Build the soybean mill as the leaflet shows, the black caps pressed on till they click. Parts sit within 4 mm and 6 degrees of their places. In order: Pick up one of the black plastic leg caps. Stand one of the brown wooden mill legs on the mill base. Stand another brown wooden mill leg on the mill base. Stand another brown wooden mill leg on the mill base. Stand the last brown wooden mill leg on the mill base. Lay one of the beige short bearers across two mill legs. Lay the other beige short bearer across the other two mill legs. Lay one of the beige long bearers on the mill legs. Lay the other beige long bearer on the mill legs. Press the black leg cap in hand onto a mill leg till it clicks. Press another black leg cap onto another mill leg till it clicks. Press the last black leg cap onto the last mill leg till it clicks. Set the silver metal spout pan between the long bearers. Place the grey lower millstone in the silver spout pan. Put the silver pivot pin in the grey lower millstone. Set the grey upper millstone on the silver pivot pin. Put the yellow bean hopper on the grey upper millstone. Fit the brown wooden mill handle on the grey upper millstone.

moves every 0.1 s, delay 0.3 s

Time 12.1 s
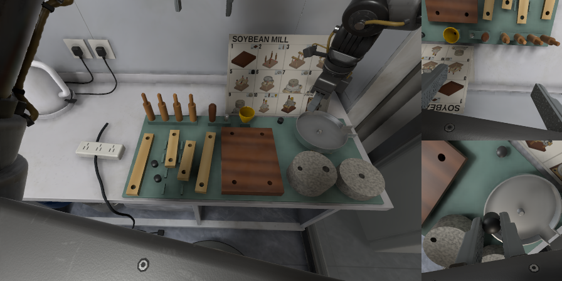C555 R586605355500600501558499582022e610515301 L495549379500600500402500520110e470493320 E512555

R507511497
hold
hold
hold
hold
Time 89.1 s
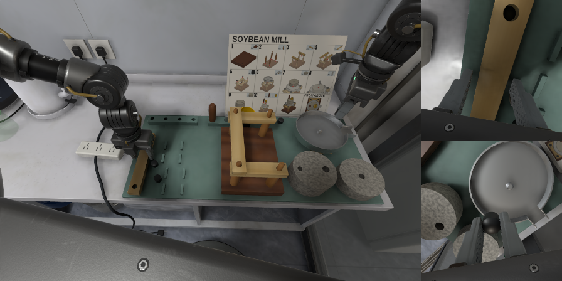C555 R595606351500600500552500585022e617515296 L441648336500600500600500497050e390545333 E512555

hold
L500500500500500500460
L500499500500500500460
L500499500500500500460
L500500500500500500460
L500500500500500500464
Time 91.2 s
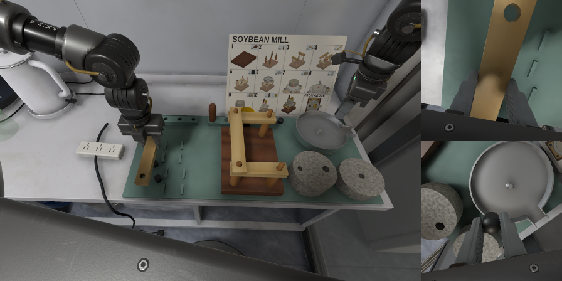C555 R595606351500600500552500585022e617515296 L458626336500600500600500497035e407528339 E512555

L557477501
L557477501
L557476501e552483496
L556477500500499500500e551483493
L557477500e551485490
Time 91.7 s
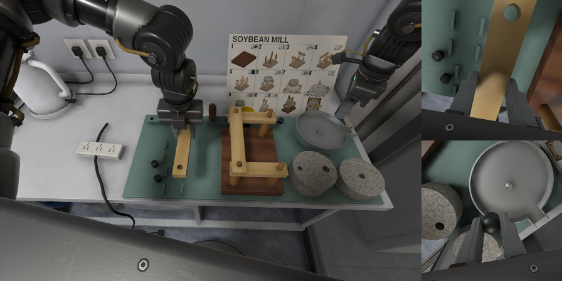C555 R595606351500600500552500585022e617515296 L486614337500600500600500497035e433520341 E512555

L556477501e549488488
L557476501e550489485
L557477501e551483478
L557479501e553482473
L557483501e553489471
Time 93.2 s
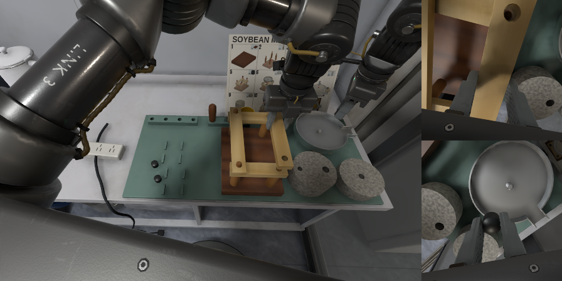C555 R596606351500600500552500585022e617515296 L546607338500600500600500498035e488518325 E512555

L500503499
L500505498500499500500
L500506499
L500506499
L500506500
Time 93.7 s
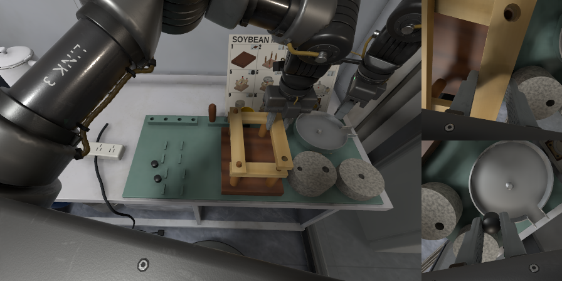C555 R595606351500600500552500585022e617515296 L546608338500600500600500498035e488519325 E512555

L500506500
L500506500
L500505499
L499505499
L499506499
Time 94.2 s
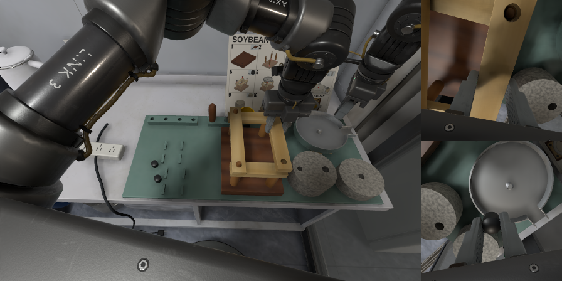C555 R595606351500600500552500585022e617515296 L546611338499600500600501499035e489521326 E512555

L500506500
L500506500
L500506500
L500506500
L500506500
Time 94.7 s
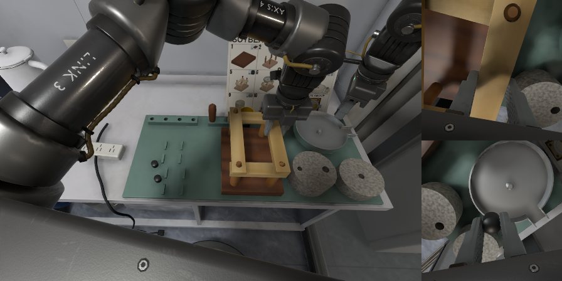C555 R595606351500600500552500585022e617515296 L546614338499600500600501499035e489523326 E512555

L500504500
hold
hold
L500502500
L500501500500500500513
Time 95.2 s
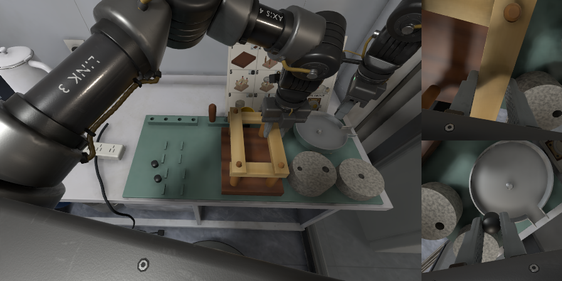C555 R596606351500600500552500585022e617515296 L546616338500600500600500499035e489524327 E512555

hold
L499500500
hold
R498499500 L499497499
R489498501 L500488499
R477498503 L496477500
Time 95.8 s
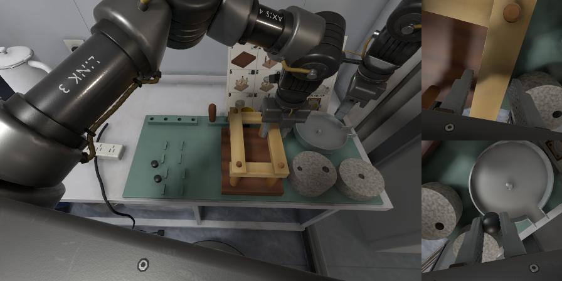C555 R595606351499600500552500585022e617515296 L546616338500600500600500499048e489524327 E512555

R462497506 L481475499
R452496508 L462480498
R447495508 L449491498
R446495508e465496517 L444499498
R446495509 L443504497
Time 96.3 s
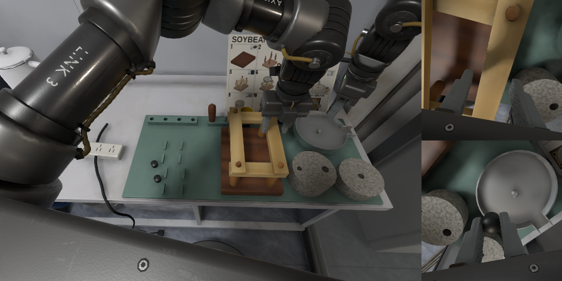C555 R585606352499600500552500585022e609515301 L541609338500600500600500499048e480517329 E512555

R447495508 L444505496
R449496507 L443505496
R454499507 L443504497
R467506505 L443504497
R482513503 L443505497
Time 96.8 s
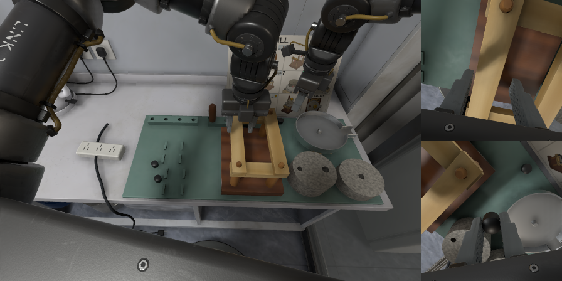C555 R558603356500600500552500585022e591514309 L514609336500600501600500499048e455516338 E512555

R494511501 L444505497e447500500
L444504496e447499496
L445503496e447501494
L448503496e449504493
L459504498e460504493
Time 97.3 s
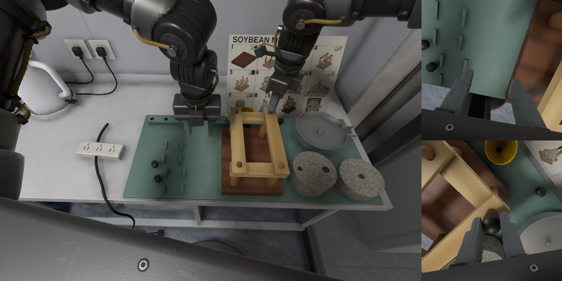C555 R547607358500600500552500585022e584518312 L486611334500600500600500499048e428516339 E512555

L471504499e473503494
L486502499
hold
L500500500
hold
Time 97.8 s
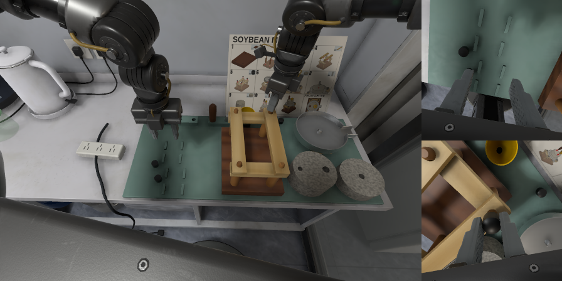C555 R547607358500600500552500585022e585517312 L466613333500600500600500499048e410518336 E512555

hold
R500501500
R500503500
R500505499
R500506499
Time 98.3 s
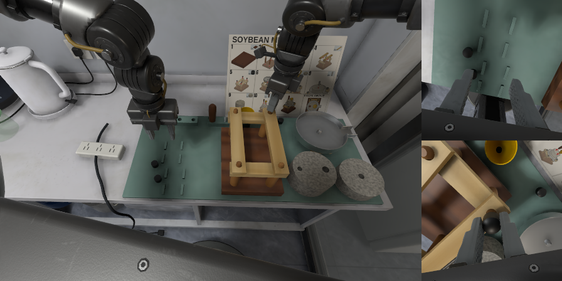C555 R547607358500600500552500585022e584518312 L465613333500600500600500499048e410518336 E512555

R500506500
R500506500
R500506500
R500506500
R500506500
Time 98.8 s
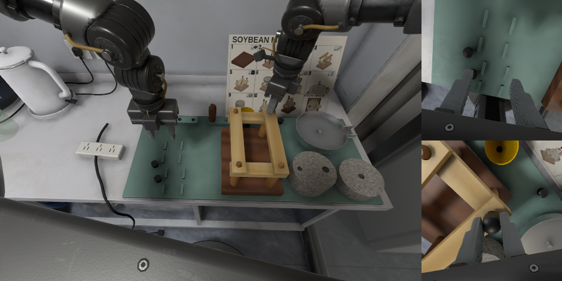C555 R547609358500600500552500585022e585520313 L465613333500600500600500499048e410518336 E512555

R500506500
R500507499
R500510500e499503501
R500512500
R500513500
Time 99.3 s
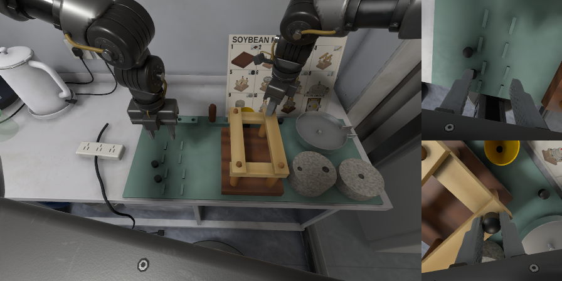C555 R547611358500600500552500585022e585521313 L465613333500600500600500499048e410518337 E512555

R500501501
hold
R501501501
hold
hold
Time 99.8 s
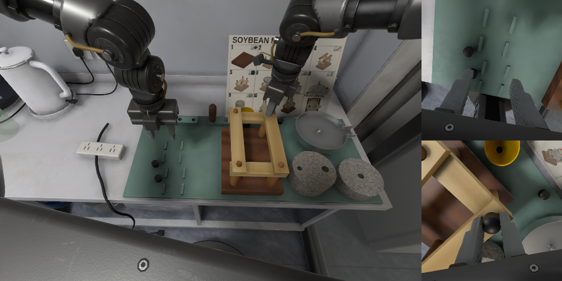C555 R547612358500600501552500585022e584520313 L465613333500600500600500499048e410518337 E512555

hold
R500501500500500500513
hold
hold
hold
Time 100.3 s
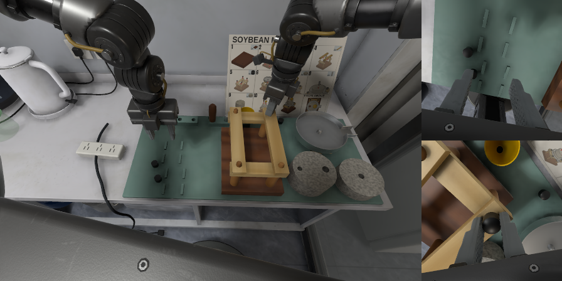C555 R547612358499600500552500585022e584520313 L465613333500600500600500499048e410518336 E512555

R500499499 L500501499500500500497
R501490499 L496508498498505500500
R502479500 L490518497496511501500
R513474498 L483530495493518502496
R527476496 L478540494491524503493
R541489494 L476544493489527503500
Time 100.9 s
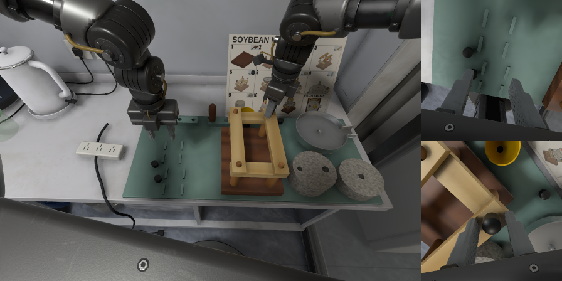C555 R547610358499600500552500585035e584518312 L464615333500600498600500494045e409520337 E512555

R550502493 L477543493490527503500e500529506
R554511492e538502486 L482536495492520502500
R554513492e536503486 L489527497496512501500
R553512492 L496515498499505500500
R553512491
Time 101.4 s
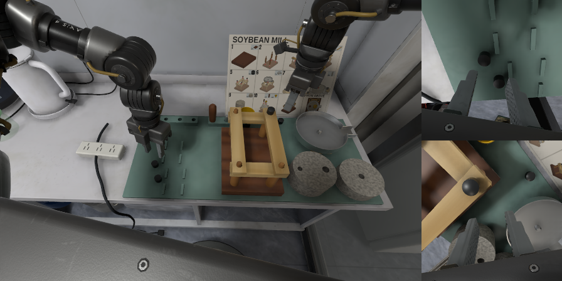C555 R564603356499600500552500585035e600515306 L453634329491598484589501455038e408535340 E512555

R552512492 L500501500
R550512493
R541510494e523511488
R528507496e517511491
R514504498
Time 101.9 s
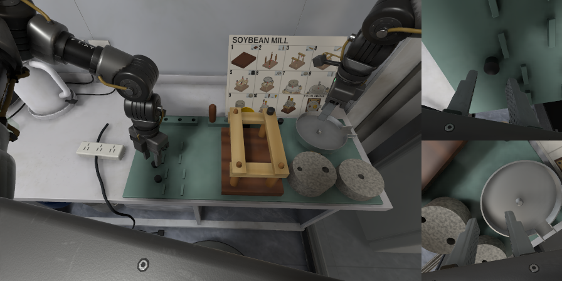C555 R593611352499600500552500585035e616519298 L451640329490598483586500449038e408538341 E512555

R505501499
hold
hold
R500500500
L500503500
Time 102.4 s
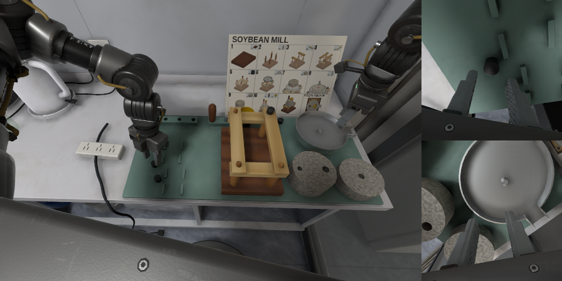C555 R600612350499600500552500585035e621521296 L451640329490598483586500449038e408538341 E512555

L499510500499500501500
L498515501499501501500
L499517501
L500515500
L500511500
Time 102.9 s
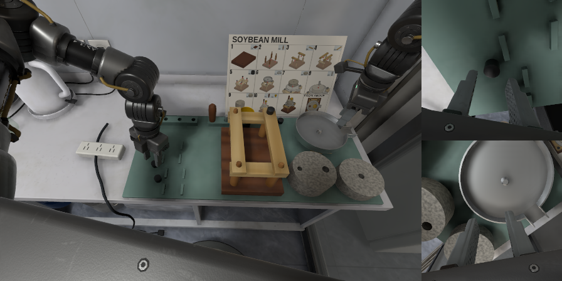C555 R600612351499600500552500585035e621521296 L451643329489598482586500448038e409540341 E512555

L500507500
hold
hold
L500500500500500500462
hold
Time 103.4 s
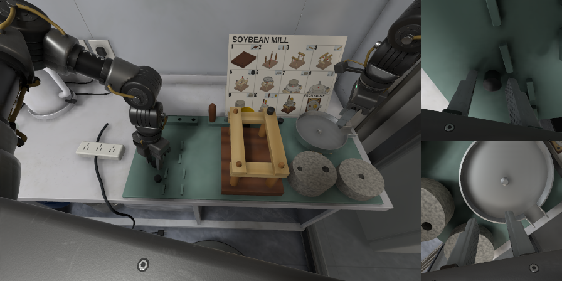C555 R600612351499600500552500585035e621521296 L451648329489598482585500448038e410544342 E512555

hold
hold
hold
hold
hold
hold
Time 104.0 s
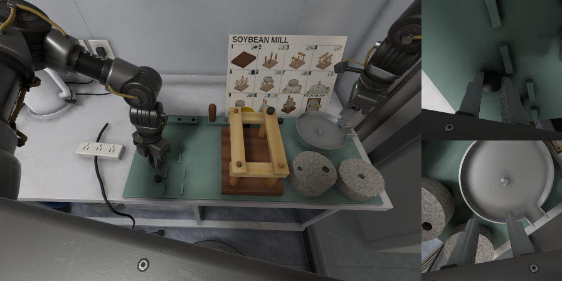C555 R600612351499600500552500585035e621521296 L451648329489598482585500448022e410544342 E512555

L501486500500498500500
L505473501500496500500
L517463506500494500500
L529461511500491500500
L540464517500490500500e530474503
L546469520500490500500
L549472520500490500500
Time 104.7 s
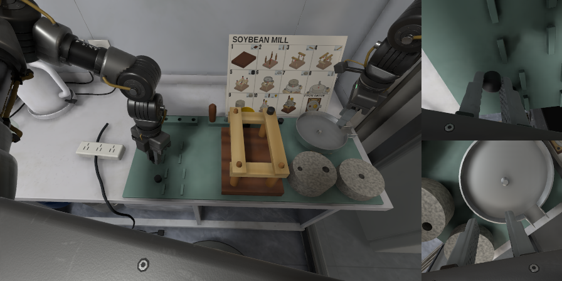C555 R600612351500600500552500585035e621521296 L455638331490598481589500454022e412536342 E512555

L550472520500490500500
L549472520500490500500
L550472521500490500500
L549473520500490500500
L550473520500490500500e547481493
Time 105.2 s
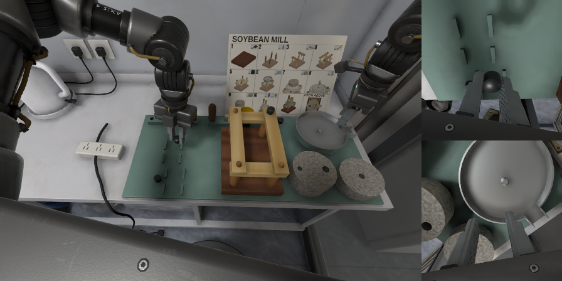C555 R600612351500600500552500585035e621521296 L481620342494598480596500472022e431526343 E512555

L549472520501490500500e549477489
L549472521501490500500e551480486
L549476520501490499500e551493487
L546483519500490499500e551502487
L533499514e538508491
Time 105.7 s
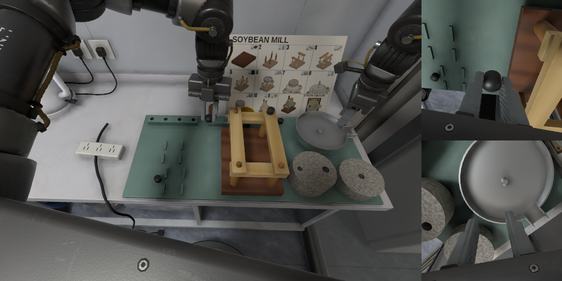C555 R600613350500600500552500585035e621521296 L503609351497598479599501487022e454518339 E512555

L516512508
L504513503501499500500
hold
L499501499
L500500499
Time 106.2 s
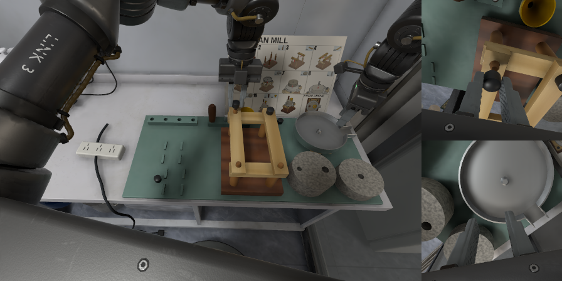C555 R600613351499600500552500585035e620521296 L519606358499598478600500498022e470521336 E512555

hold
L500501500
L501502500
L501504499
L501505499
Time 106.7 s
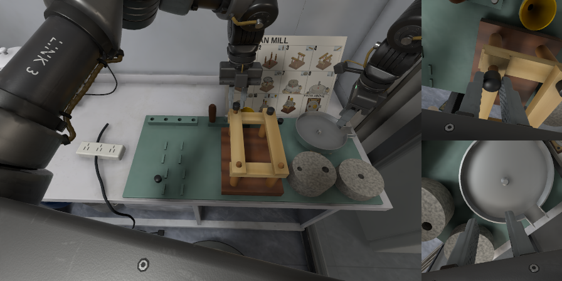C555 R600613351499600500552500585035e621521296 L519607358499598479600500498022e470522336 E512555

L500506500
L500506500
L499507500
L500507499
L500506500
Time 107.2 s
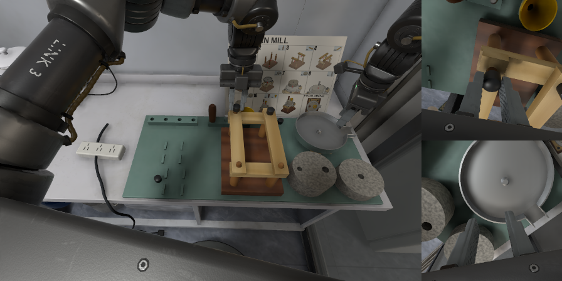C555 R600613351499600500552500585035e621521296 L519609358499598479600500498022e470523336 E512555

L500505500
L500507500
L500510500
L500512500
L500513500
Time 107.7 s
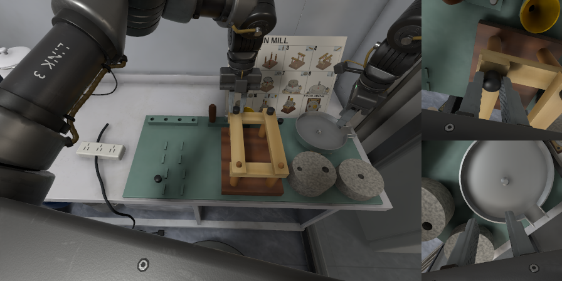C555 R600613351499600500552500585035e621521296 L519611358500598479600500498022e471525337 E512555

L500501501
hold
hold
hold
hold
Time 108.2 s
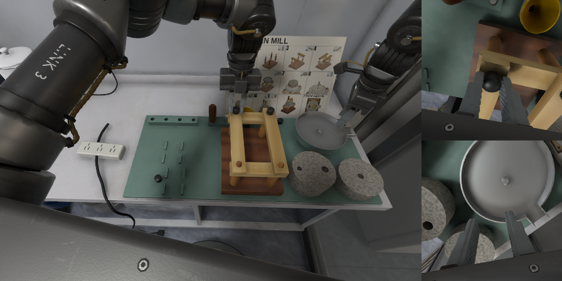C555 R600613351499600500552500585035e621522296 L519612358500598479600500498022e471525337 E512555

hold
L500500500500500500513
hold
L500500499
hold
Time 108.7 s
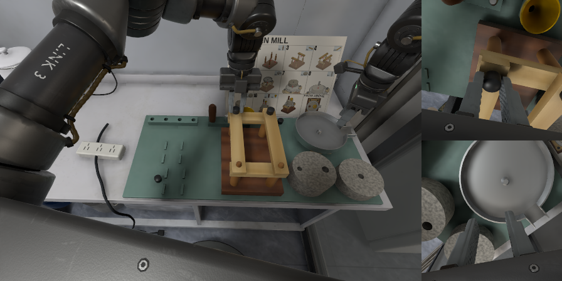C555 R600613351499600500552500585035e621521296 L519612358499598479600500498022e471525337 E512555

R498501501 L500497500
R492506507 L499487500
R485512514 L496478500
R476519522 L483474498
R470524527 L467479497
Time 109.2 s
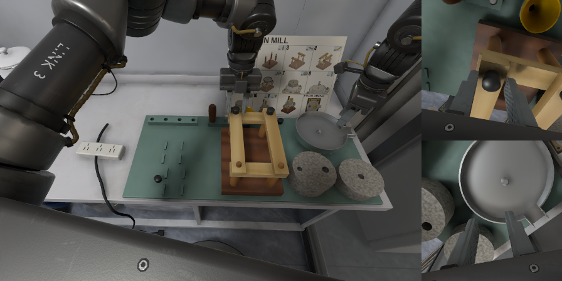C555 R599614352499600500552500585035e620522297 L519610358499598479600500498035e470524336 E512555

R467526531 L454492495
R466526532 L448505495
R466527532 L446512494
R467527531 L447513494
R469526530 L446512493
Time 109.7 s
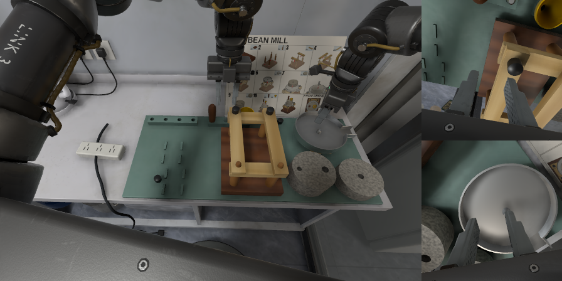C555 R585625365499600500552501585035e603532310 L503603356500598480600500498035e452517339 E512555

R472524527 L446512493e450501499
R480521519 L448512494
R488517511 L452511494
R497510504 L464509495
L476506496
